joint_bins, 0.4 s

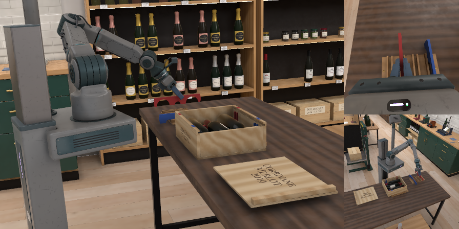R joints -86 66 -71 122 -84 -26 -27, 543 195 913, 59 -16 -79, -27 -96 0, 9. Torso joints 552. Base. Camera -413 -1408 1306, 48 84 -25, 86 -50 -5

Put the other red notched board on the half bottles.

121 110 105 130 87 118 148 0 127 128 128 128
